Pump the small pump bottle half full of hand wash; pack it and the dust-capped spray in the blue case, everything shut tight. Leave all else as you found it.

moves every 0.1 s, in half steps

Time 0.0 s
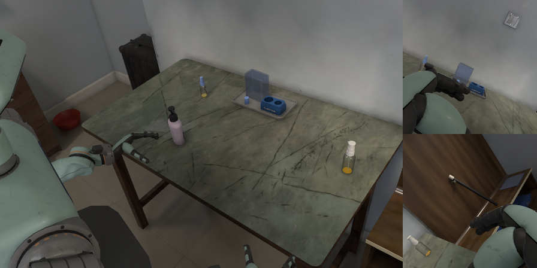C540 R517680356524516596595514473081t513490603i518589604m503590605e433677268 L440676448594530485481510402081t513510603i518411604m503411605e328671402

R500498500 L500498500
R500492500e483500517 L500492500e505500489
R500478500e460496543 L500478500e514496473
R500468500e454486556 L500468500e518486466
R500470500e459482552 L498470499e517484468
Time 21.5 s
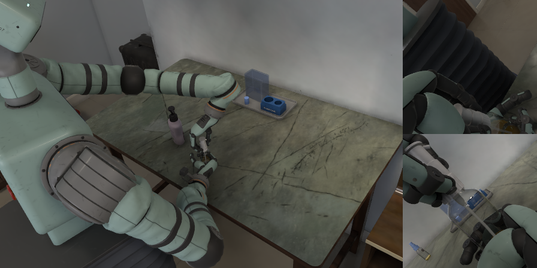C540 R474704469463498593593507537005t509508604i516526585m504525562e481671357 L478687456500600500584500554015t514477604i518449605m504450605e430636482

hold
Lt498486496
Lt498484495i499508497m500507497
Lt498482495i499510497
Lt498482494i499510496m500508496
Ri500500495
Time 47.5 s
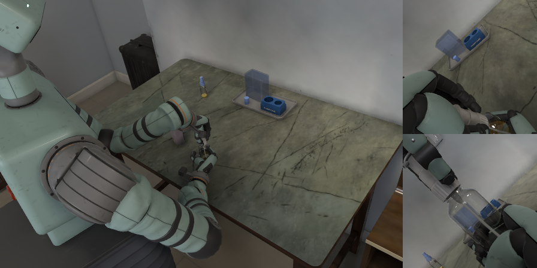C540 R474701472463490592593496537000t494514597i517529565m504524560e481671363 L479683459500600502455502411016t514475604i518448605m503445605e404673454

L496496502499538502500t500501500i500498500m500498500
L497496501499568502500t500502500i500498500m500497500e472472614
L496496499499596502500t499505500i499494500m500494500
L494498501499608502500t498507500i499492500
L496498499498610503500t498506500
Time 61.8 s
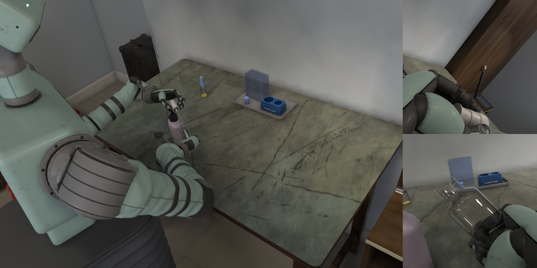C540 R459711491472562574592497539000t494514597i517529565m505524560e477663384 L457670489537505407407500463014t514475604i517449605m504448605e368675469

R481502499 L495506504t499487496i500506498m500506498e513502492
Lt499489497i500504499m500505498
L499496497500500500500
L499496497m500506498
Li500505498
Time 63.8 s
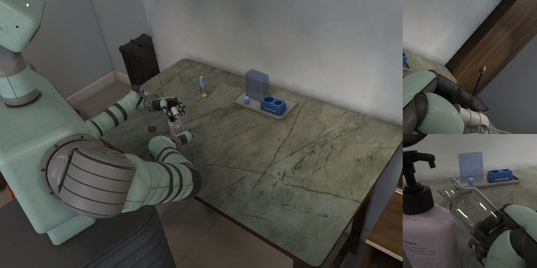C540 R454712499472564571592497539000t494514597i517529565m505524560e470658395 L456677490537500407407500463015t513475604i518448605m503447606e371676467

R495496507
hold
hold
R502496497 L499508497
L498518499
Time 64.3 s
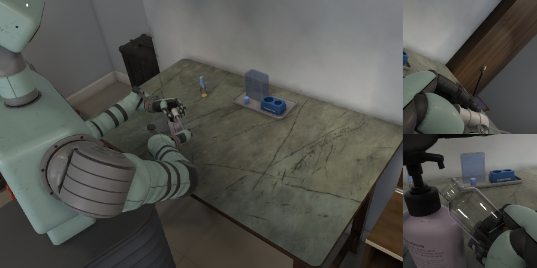C540 R453712500472564571592497539000t494514597i517529565m505524560e469658396 L456679490537500407407500463015t513475604i518448605m503447606e371676466

L498514499
R501498498 L499512497t501487496i499505499m500507497
L500512500t502486495i499506498m500508496
L498512499t502484494i499508497
L498512499
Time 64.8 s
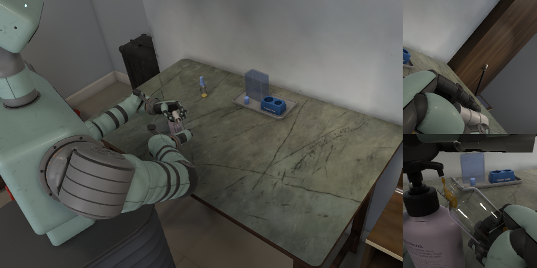C540 R453712500472564571592497539000t494514597i517529565m505524560e469658396 L456682490537503407407500463014t514474604i517448605m503448605e372676467

L498512499t500485495m501508497
L498512499i500508498
L498510499
L498498499
L498484499
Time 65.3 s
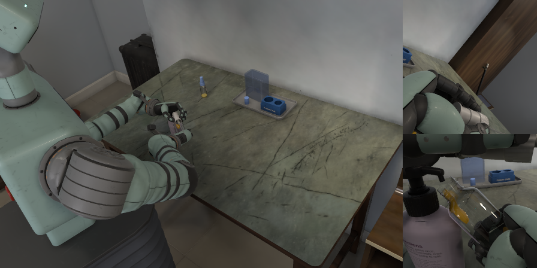C540 R453712500472564571592497539000t494514597i517529565m505524560e469658396 L456683490537504407407500463014t514474604i518448605m503447605e372676467

L498478499
R499496497 L498478499
L499492497
L499506497
L499510497t498490497i499505498m501507497
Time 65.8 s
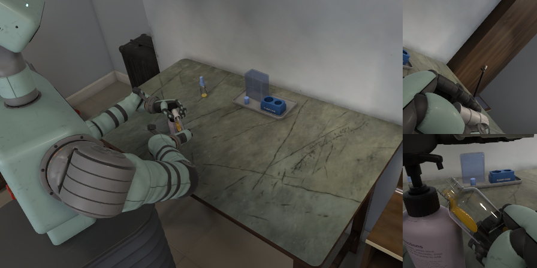C540 R453712500472564571592497539000t494514597i517529565m505524560e469658396 L456680490537501407407500463014t514474604i518448605m503447605e371676467

L499512497t498489497i499506498
L499512497t499487496i499507498m501508497
L499510497t500484495
L499510497
L499512497
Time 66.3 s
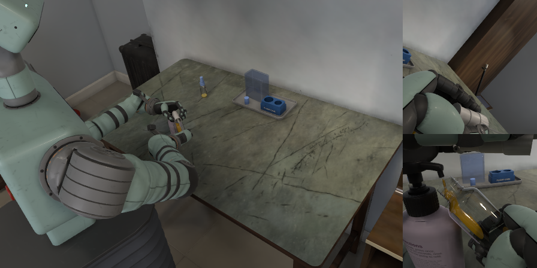C540 R453712500472564571592497539000t494514597i517529565m505524560e469658396 L456682490537503407407500463014t513475604i517449605m504447605e372676467

L499514497i500508497
hold
L499498497
L499484497
L499478497
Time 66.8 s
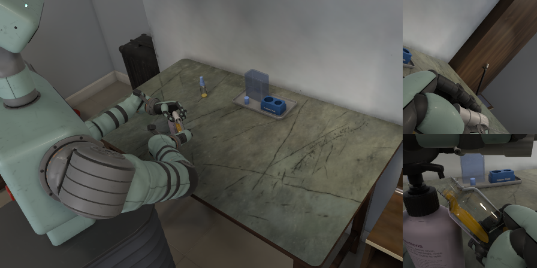C540 R453712500472564571592497539000t494514597i517529565m505524560e469658396 L456682490537504407407500463014t513475604i518449605m504447606e371676467

L498478496
L498492496e506502495
L499506497
L499510497t500490497i499503499m500507497
L499512497t501488497i499505499
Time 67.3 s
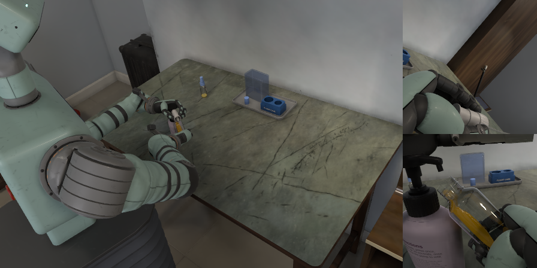C540 R453711500472564571592497539000t494514597i517529565m505524560e469658396 L456680490537502407407500463014t513475604i518449605m504447606e372676466

L499512497t501486496i499506498m500508497
L499512497t501484495i500508497m500509496
L499512497
L499512497
L499512497
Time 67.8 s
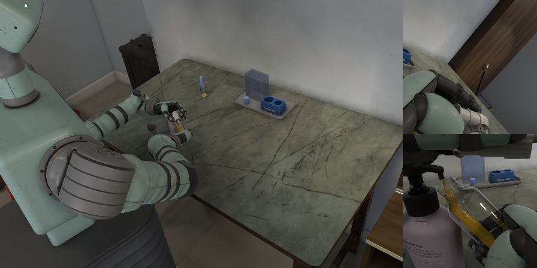C540 R453712500472564571592497539000t494514597i517529565m505524560e469658396 L456682490537503407407500463014t513475604i518449605m503448605e372676467

L499510497
L499498497
L499484497
L499478497
L498476496
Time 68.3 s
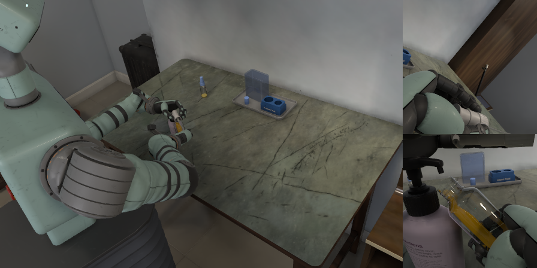C540 R454712500472564571592497539000t494514597i517529565m505524560e469658396 L456680490537502407407500463014t513475604i518449605m503448605e372676467

L498484496
hold
Lt500490497i499503499m501507497
L501496496498500499500
hold
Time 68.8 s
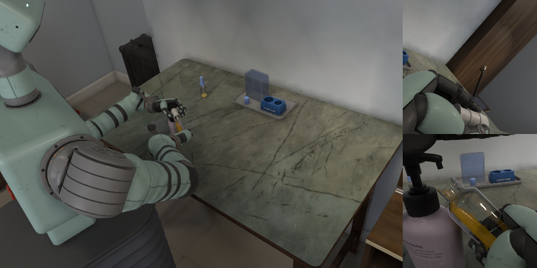C540 R453712500472564571592497539000t494514597i517529565m505524560e469658396 L456679490537500407407500463014t513475604i518449605m503448605e371676467

hold
hold
hold
hold
hold
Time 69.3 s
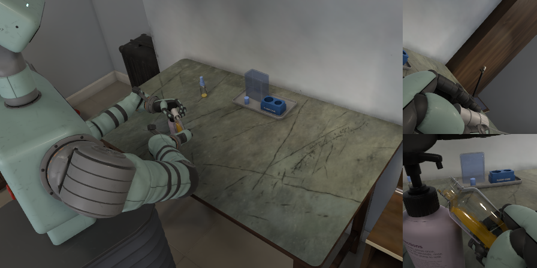C540 R454712500472564571592497539000t494514597i517529565m505524560e469658396 L456679490537500407407500463015t513475604i518448605m503448605e371676466

hold
hold
hold
R498496499 L498506499
L498514499
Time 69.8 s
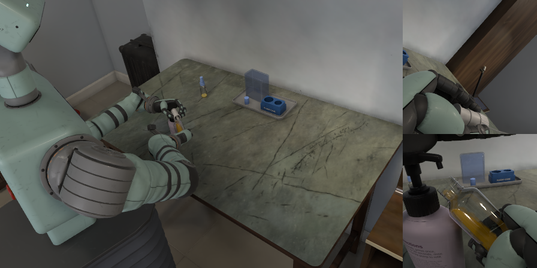C540 R453712500472564571592497539000t494514597i517529565m505524560e469658396 L456679490537500407407500463015t513475604i518448605m503448605e371676467

R500498500 L499512497
R500498500 L499512497t500487496i500505498
L498512499t500485495i500507498
L498512499t500484495m501508497
L498512499i499507498
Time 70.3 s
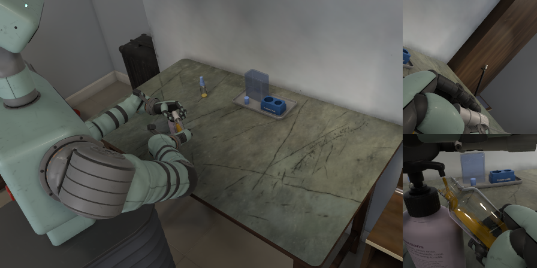C540 R453712500472564571592497539000t494514597i517529565m505524560e469658396 L456681490537502407407500463014t513475604i518449605m503447605e372676467

L498512499
L498512499m500509496
L498512499
L498500499
L498486499
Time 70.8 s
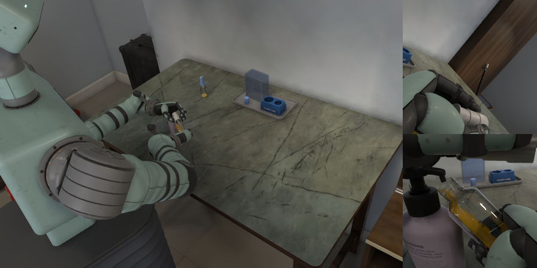C540 R453712500472564571592497539000t494514597i517529565m505524560e469658396 L456683490537503407407500463014t513475604i517449605m504447605e372676467

L498478499
L499478497
L499492497
L498506496
L499510497t500486495i500506498
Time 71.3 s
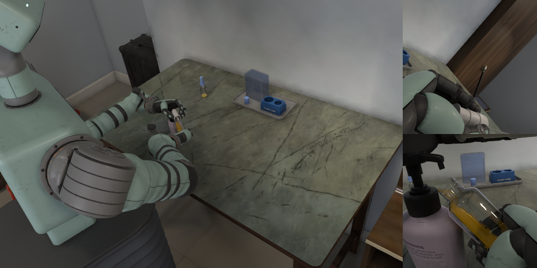C540 R453712500472564571592497539000t494514597i517529565m505524560e469658396 L456680490537501407407500463014t513475604i517449605m503447605e371676467

L499512497t500484495i500507498
L499512497
L499512497
L499512497
L499512497
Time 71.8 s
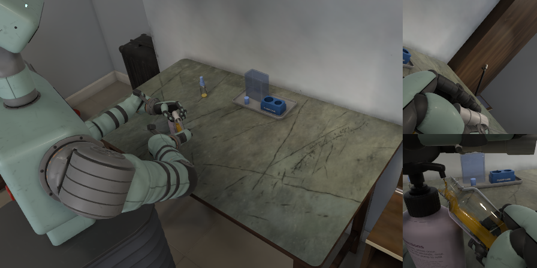C540 R453712500472564571592497539000t494514597i517529565m505524560e469658396 L456682490537503407407500463014t513475604i518449605m503447605e372676467

L499512497
L499512497
L499500497
L499484497e503502495
L499478497
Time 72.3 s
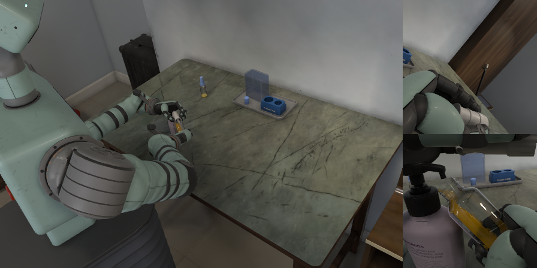C540 R453712500472564571592497539000t494514597i517529565m505524560e469658396 L456682490537503407407500463014t513475604i518449605m503447605e372676467

L498478496
L498492496
L498508496
L499512497t500490497i499504499m500507497
L499512497t500488496i499505498
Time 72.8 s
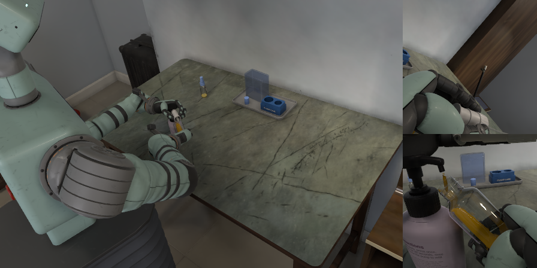C540 R453712500472564571592497539000t494514597i517529565m505524560e469658396 L456680490537501407407500463014t513475604i518448605m503447605e372676467

L499510497t500486496i499506498m501508497
L499512497t500484495i500508497m501509496
L499512497
L499512497i500507498
L499514497
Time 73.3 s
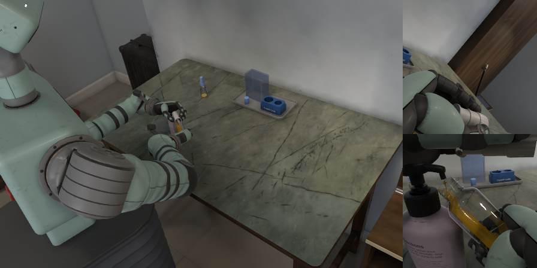C540 R453712500472564571592497539000t494514597i517529565m505524560e469658396 L456682490537503407407501463014t513475604i518449605m504447605e372676467

hold
L499498497
L499484497
L499478497
L498478496
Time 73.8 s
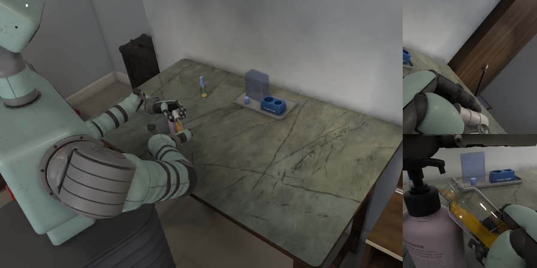C540 R453712501472564571592497539000t494514597i517529565m505524560e469658396 L456680490537502407407500463014t513475604i518449605m504447605e371676467

L498492496
L499508497
L499510497t500490497i499504499m500507497
L499512497t500488496i499505498
L499512497t500486496i499506498m500508497
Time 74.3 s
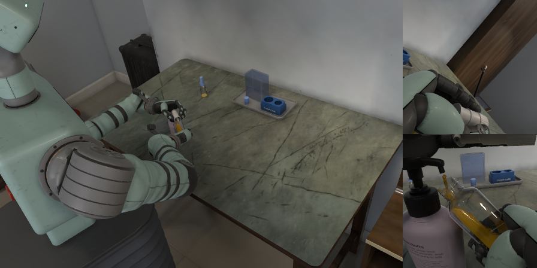C540 R453712500472564571592497539000t494514597i517529565m505524560e469658396 L456681490537502407407500463015t513475604i517448605m503447605e372676467

L499512497t501484494i500507497m501509496
L499512497t501484495i500507498
L499512497
L499512497
L499512497
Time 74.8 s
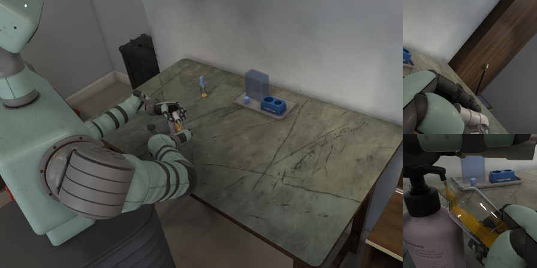C540 R453712500472564571592497539000t494514597i517529565m505524560e468658396 L456683490537503407407501463014t513475604i518449605m504447605e372676467

L499498497
L499484497i499509497m500507498
L499478497
L499478497
L498492496
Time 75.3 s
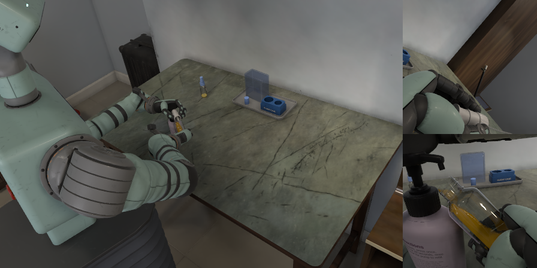C540 R453712501472564571592497539000t494514597i517529565m505524560e469658396 L456679490537501407407500463014t513474604i517449605m504447606e371676467

L498508496
L499512497t500490497i500505498m500506497e512502496
L499510497t500488497i500506498
L499510497t501486496i500508497m500507497
L499512497t501484495i500509497
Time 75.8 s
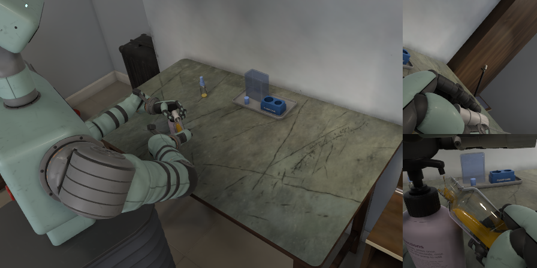C540 R453712500472564571592497539000t494514597i517529565m505524560e469658396 L456681490537502407407500463014t513475604i518449605m503447605e372676467

L499512497
L499512497
L499514497i499508497
hold
L499498497
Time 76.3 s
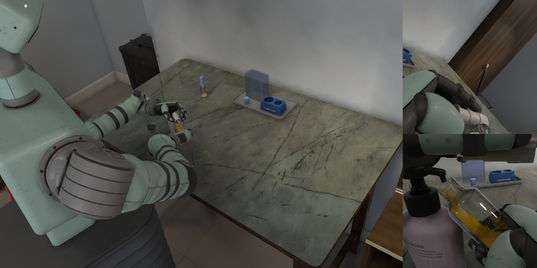C540 R453712500472564571592497539000t494514597i517529565m505524560e469658396 L456683490537503407407501463014t514475604i518449605m503447606e372676467

L499484497
L499478497
L498478496
L498484496
hold
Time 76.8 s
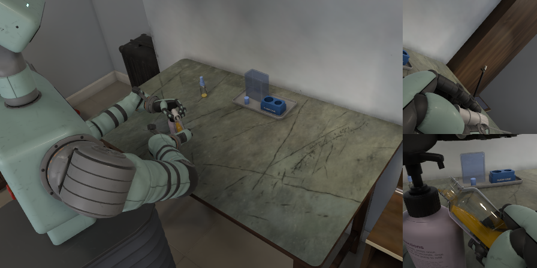C540 R453712501472564571592497539000t494514597i517529565m505524560e469658396 L456679490537501407407500463014t514475604i518449605m503447606e371676467

Lt500490497i499504499m501506498
hold
hold
L499504497i500506498
L499512497
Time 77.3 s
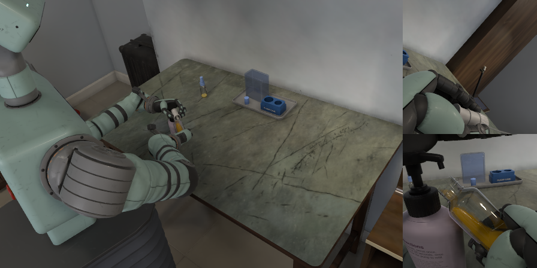C540 R453712500472564571592497539000t494514597i517529565m505524560e469658396 L456679490537500407407500463015t513475604i517448605m503447606e371676467

L499512497
L499512497t500488496m500507497
L500512500t500486496i499507498
L500512500t500484495i499508497m501508497
L499512497
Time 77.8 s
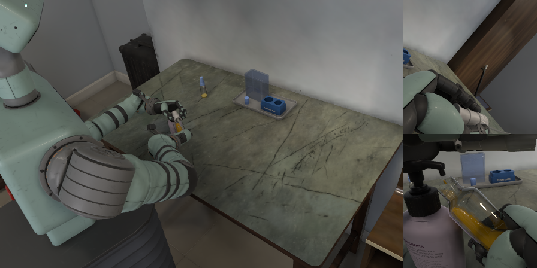C540 R453712500472564571592497539000t494514597i517529565m505524560e469658396 L456681490537502407407500463014t513475604i518449605m503447606e372676467

L499512497t500485495
L498514499
L498512499
L498500499
L498486499
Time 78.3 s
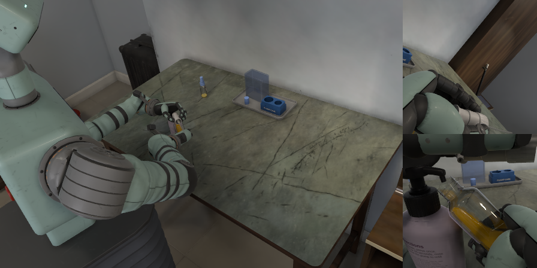C540 R453712500472564571592497539000t494514597i517529565m505524560e469658396 L456683490537503407407500463014t513475604i518449605m504447606e372676467

L498478499
L499478497
L499492497
L498508496
L498510496t500486496i500507498
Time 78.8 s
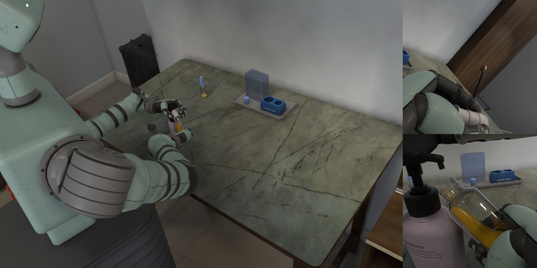C540 R453712500472564571592497539000t494514597i517529565m505524560e469658396 L456680490537501407407500463014t513475604i518449605m504447606e371676467

L499512497t500485495m500508496
L501512498
L499512497i499508497
L499512497
L499512497
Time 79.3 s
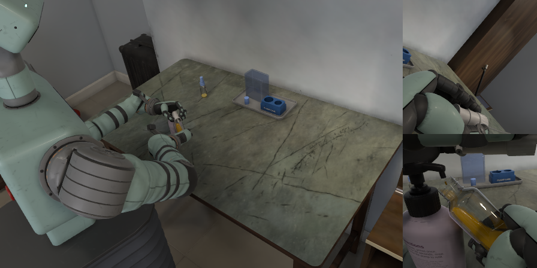C540 R453712500472564571592497539000t494514597i517529565m505524560e469658396 L456682490537503407407501463014t513475604i518449605m504447605e372676467

L498512499
L498510499
L499498497
L499486497e503502495
L498478499e502502497
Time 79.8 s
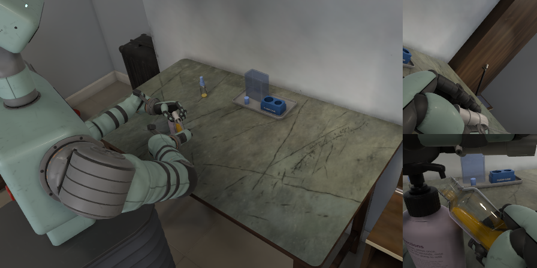C540 R453712500472564571592497539000t494514597i517529565m505524560e469658396 L456682490537503407407500463014t513475604i518449605m504447605e372676467

L499478497
L498492496
L498508496
L499512497t501490497i500504499m500506498
L499512497t501488496m500507497
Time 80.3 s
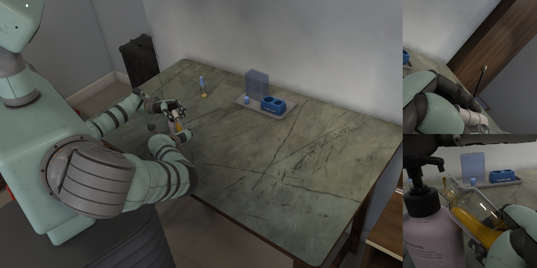C540 R453712500472564571592497539000t494514597i517529565m505524560e469658396 L456680490537501407407500463014t513475604i518449605m503447605e372676467

L499512497t501486495i499506498
L499512497t501484494i499508497m501508496
L499512497t501485495
L499512497m501508497
L499512497t500485495
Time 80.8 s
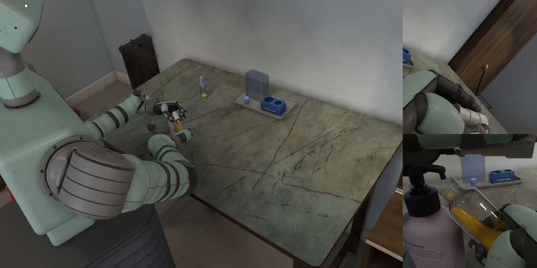C540 R453712500472564571592497539000t494514597i517529565m505524560e469658396 L456682490537503407407501463014t514474604i517449605m504447605e372676467

L499512497
L499498497
L499484497
L499478497
L498478496
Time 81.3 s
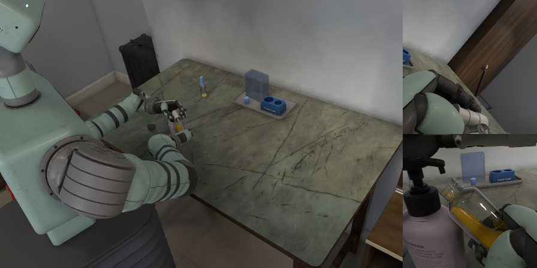C540 R453712501472564571592497539000t494514597i517529565m505524560e469658396 L456680490537502407407500463014t513474604i517449605m504447605e371676467

L498492496
L499508497
L499512497t501490497i500505498m500505498
L499512497t501488497i500506498m500506498
L499510497t501486496i500507498
